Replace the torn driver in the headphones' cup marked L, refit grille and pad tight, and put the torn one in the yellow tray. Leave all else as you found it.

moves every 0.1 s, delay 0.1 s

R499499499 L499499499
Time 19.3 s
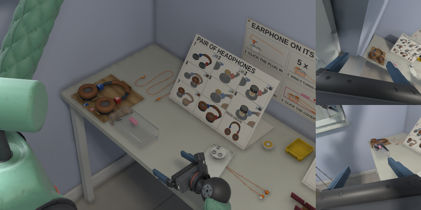C542 R508791501438525574576499565110e534839351 L352725589552555566583489445110e431634547

R499498506498500498500 L502500497500502501500e504497492
R500496517496500496500 L507501495499506502500e499487480
R500493529493500494500 L512502491499511504500e501487477
R499491540490500492500 L517504488499515506500e510497484
R499490547489499490500 L520506487498517507500e518504491
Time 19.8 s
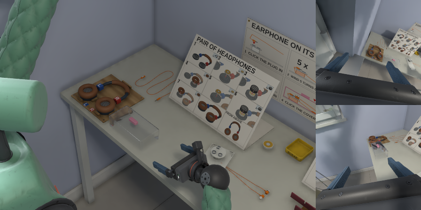C542 R508789509439534572576499565110e540836360 L356726586556558559576492436110e430630541

R501490549488499489500 L521506487498518508500e520506492
R501490549487500489500 L520506486498518508500
R500490548487500489500 L519505485498518507500
R499491548488500489500 L519505485498518507500
R499494547488500488496 L519505486498518507500
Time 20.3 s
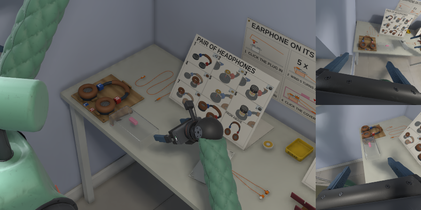C542 R509785536447560560575500566110e556821395 L367730580563568538552499415110e437631536

R498498547488500489500 L519506488498518507500
R498501549489500490476 L520506488497518507500
R497504549492501492500 L520507490498517507500
R496506549496502495481 L520507491498517507500e527513486
R494509548498503498500 L528510494498513506500
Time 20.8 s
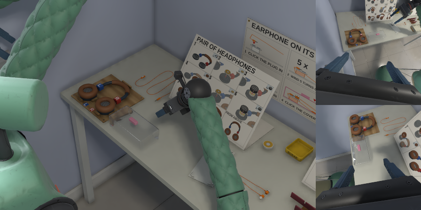C542 R508786563459578547575500566076e559804428 L378734574562577514522500403110e448635531

R494512547499503499481 L539515499
R494515548500503499500 L549519506500501502500
R494519547500503499500 L549521512500499502500
R495514533500503499500 L535516510e529521483
R496506515 L516507504e503496485
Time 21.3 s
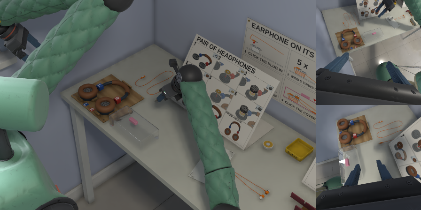C542 R506795588463581546578501562048e551801449 L400744577558581508514499401110e468648521

Le486480486
R498497497 Le483478487
Le483481488
Le483481488
Le481482489
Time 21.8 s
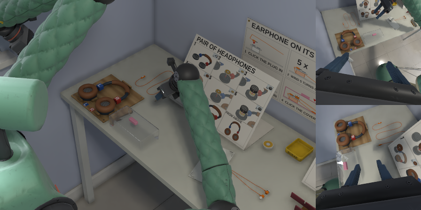C542 R505795590464581547579500561048e549801451 L402745578558581508515500401110e460638514

Le480481489
Le479482489
Le477482490
R499498499500500500481 L499498498e478484491
R498504512 L513505504500500501500e496496495
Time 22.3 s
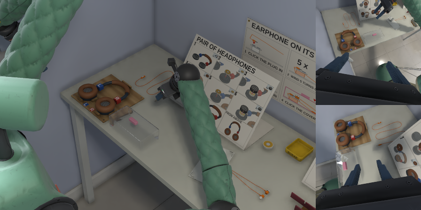C542 R505796590464580547579500561048e549801451 L402745578558581508515500401110e447626507

R495513531499502500462 L533515511500500502500e515509498
R494520544499503499500 L546522516500500502500e508504498
R493521546499503499480 L548523517500499502500e505503499
R492516539 L547522516e508506503
R494510529500502499500 L546522514500499501500e513510508
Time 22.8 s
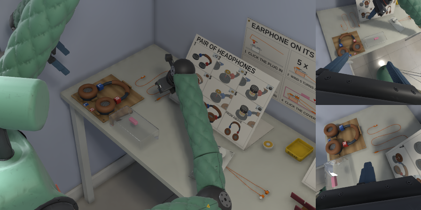C542 R503803607465582546581501559000e541799463 L419754584556583508515500401110e445625505

R497506516 L545523514500500502500e517514512
L546526514e525521515
L545528515501499501500e530526517
L544530516e531528519
L542531516e529529522
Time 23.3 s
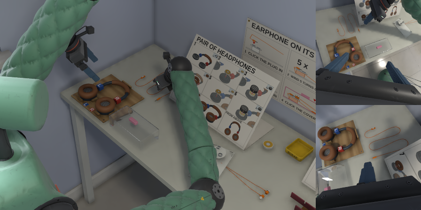C542 R501807615467582547582500558000e536797469 L445769594553584508516500401110e454632508

R499498499 L541533515500499499496e527531523
L540535515500498498500e527532524
L539536515501499498494e526534525
L537536515501499498500e524535525
L537538514e524537525
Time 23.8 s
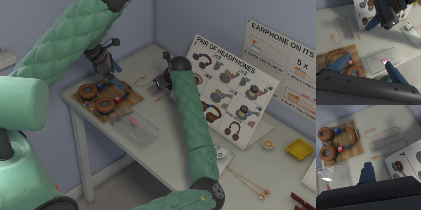C542 R501807615467582547582500558000e536797470 L465786601554584509517500402104e467645517

L537538515501499498500e523538524
L536537515e522538523
L531532512501499499500e519535520
L524525510501498499497
L514514505
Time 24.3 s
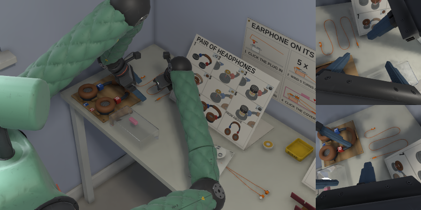C542 R501807615467582547582500558000e536797469 L485808610556582510519500402104e477662527

L505504501
hold
hold
hold
hold
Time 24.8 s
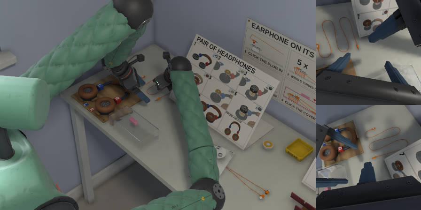C542 R501807615467582547582500558000e536797469 L488810611556582511520500402101e479665528

L500499499
hold
R499497498 L499497498
R499496497
hold
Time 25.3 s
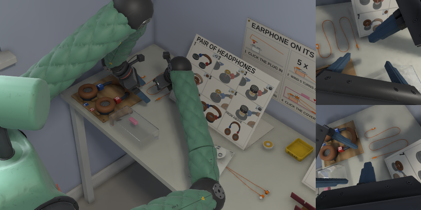C542 R501807615467582547582500558000e536797469 L488810611556582511520500402101e479665528

L500498498
hold
R500498499
B500500505
B500500518
B500500535
B500500550
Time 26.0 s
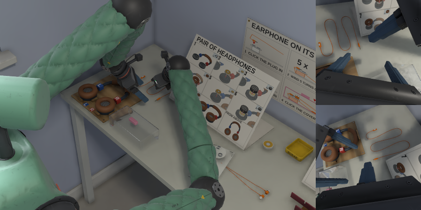C542 R497806617466582546580500560000e536797472 L484810612556582513522500402101e477665530

B500500560
B500500564
B500500561
B500500550
B500500534
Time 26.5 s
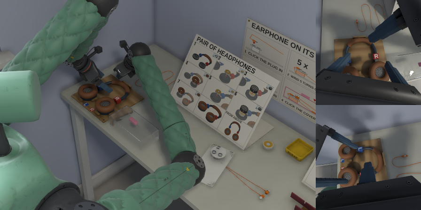C542 R454807633457582538566500575000e522797500 L442810626552582524542500409101e453665544

B500500518
hold
hold
hold
hold
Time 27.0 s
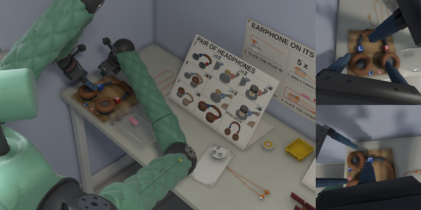C542 R442806636455582535561500579000e517797507 L430810628550582527547500412101e445665547

R495506502 L497507501
R492515506 L496515502
R489522509 L494522504
R487523509 L494523505
R488522508 L494522504
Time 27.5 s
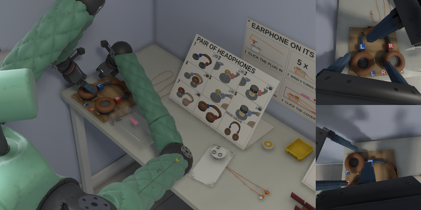C542 R439811638455582535561500579000e513799508 L428815629550582527547500412101e445670551

R490520506 L495519503
R493514503 L497516501
R497511501 L499512499
R500510499e496501501 L500506498
R501509498
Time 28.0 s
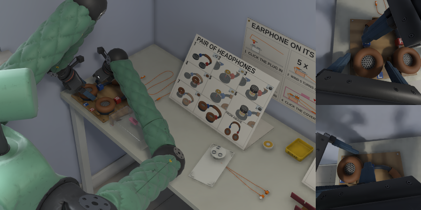C542 R434823643455582535561500579000e508802509 L426827632550582527547500412101e445678558

R501504499
hold
L500499500500500500469
hold
L500499499
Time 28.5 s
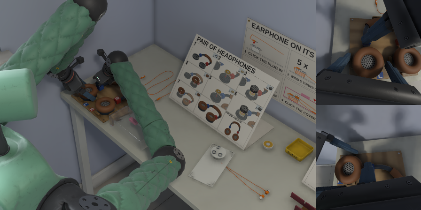C542 R434824642454582536561500579000e508802509 L426827631550582527547500412101e445679558

hold
hold
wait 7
L500495498e504507500
L500491498e510508495
L501486499e516509490
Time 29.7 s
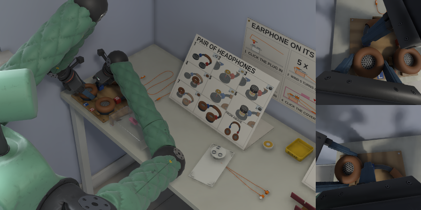C542 R434824642454582535561500579000e508802509 L426826631551582527547500412079e445679558

L501483499e512505491
L501488499e505503497
hold
L500498499
hold
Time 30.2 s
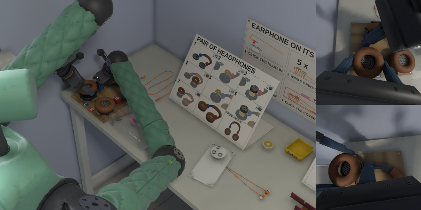C542 R434824642454582535561500579000e508802509 L426822631550582527547500412079e450679553

L500498499
hold
hold
L499498499
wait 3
R505493497 L497489493
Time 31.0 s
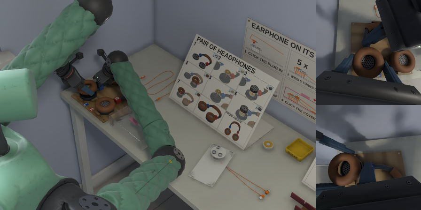C542 R434824642454582535561500579000e508802509 L426822632550582527547500412079e449679554

R510482495499500499519 L493479485
R521474496497500495500 L486472474500499500500
R526475497493499490533 L479474464500497500500
R514485495490500486500 L474480459500494500500
R493495490489500485526 L472488456500492500500
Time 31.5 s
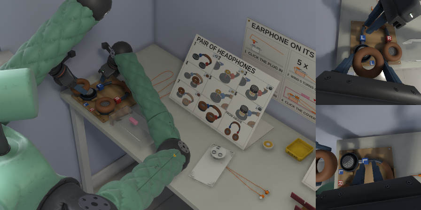C542 R443816641462588529561500579031e512796511 L419812620550582529550500413079e449671547

R478503486488500484500e476475521 L471493456500490500500
R474505484488500484513e472477521 L472494458500490500500
R472504482488500485500e468479520 L477494464499492500500
R472503482489500485508 L483495472499494500500
R476502485491500487500 L491496484
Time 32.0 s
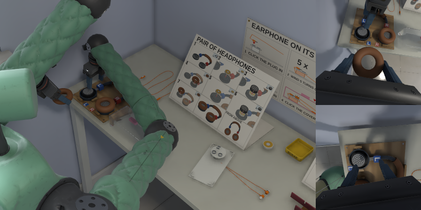C542 R431818634488599509561500579068e502783520 L405808600545582536563500423079e450665541

R482502489493500490500
R492500493496500495500
hold
hold
R500498499500500500500
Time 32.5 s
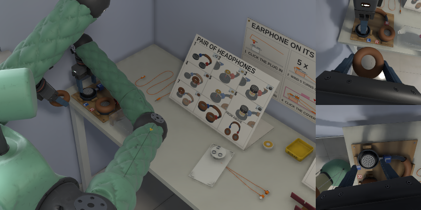C542 R425820631500600500561500579068e493779525 L403808598544582537565500424079e450664541

hold
hold
hold
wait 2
R500498498
hold
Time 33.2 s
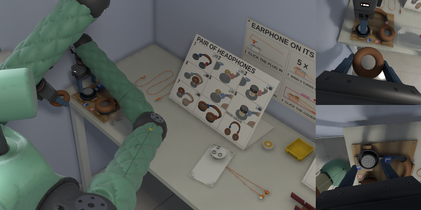C542 R425819631500600500561500579068e492779525 L403808598544582537565500424079e450664541

R499499498
hold
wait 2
R500507498500500500494
R500516499
R500518499
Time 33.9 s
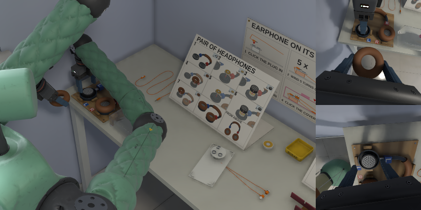C542 R424820631500600500561500579068e492780525 L403808598544582537565500424079e450664541

R500513499
R500508498
hold
hold
R500498498500500500478
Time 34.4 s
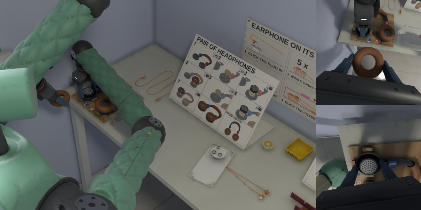C542 R424828631500600500561500579062e491783524 L403808598544582537565500424079e450664541

hold
R500498499
hold
hold
hold
R500498498500477500500e500491503
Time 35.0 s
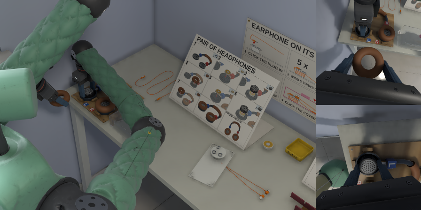C542 R424828631500600500561500579049e491783524 L403808598544582537565500424079e450664541

R500498498500454500500
R501498499500444500500
R501498499500443500500e500488504
R501498499500443500500
R501498499500443500500
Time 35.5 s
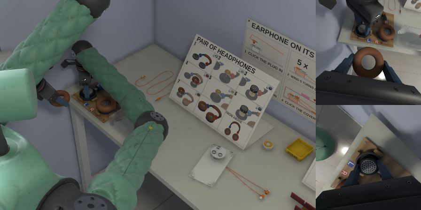C542 R424828631500600500483500599049e494778525 L403808598544582537565500424079e450664540

R501498499500443500500e499488503
R501498499500443500500
R501498499500443500500
R501498499500443500500e497491503
R501498499500443500500
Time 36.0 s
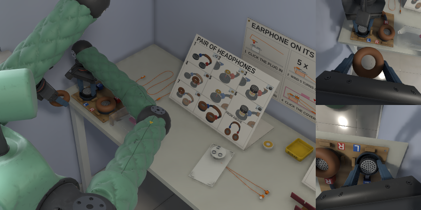C542 R424828631500600500406500535049e495772526 L403808598544582537565500424079e450664541

R501498499500444500500
R500498499500444500500e496492503
R500498499500443500500
R500498499500444500500
R500498499500444500500e495493503
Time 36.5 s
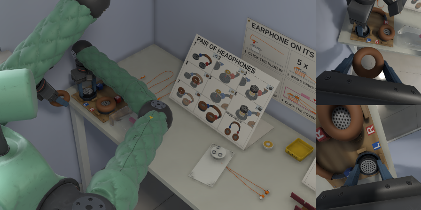C542 R424828631500600500422500437049e497767527 L403808598544582537565500424079e450664540

R500498499500443500500
R500498499500442500500
R500497498500443500500
R500497498500443500500e495496502
R500498498500443500500
